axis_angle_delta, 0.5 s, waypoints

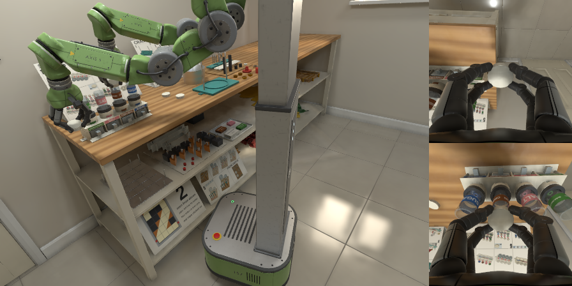R 558 83 1041, 27 -10 -96, 34 94 -1, 23, tips 20 -18 146, 18 21 146, -18 21 146, -18 -21 146. L 503 361 990, 28 -10 -96, 33 94 0, 25, tips 19 21 145, 18 -21 145, -18 -21 145, -18 21 145. Base. Camera -243 852 1333, 36 -77 -53, -92 -37 -9

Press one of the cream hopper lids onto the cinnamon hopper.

right position: 0.8 -0.3 -0.6; rotation: 0.31 0.95 0.01 5.4; gripper: 0.9; thumb: -0.3 2.5 -1.2; index: 0.3 -3.7 -2.0; middle: 0.3 -3.7 -1.9; ring: 0.3 3.6 -1.9
left position: 0.0 0.0 0.0; gripper: 1.1; thumb: -0.1 -2.8 -1.4; index: 0.2 4.0 -2.2; middle: 0.2 3.9 -2.2; ring: 0.2 -4.0 -2.2
base: 0.0 0.0 0.0
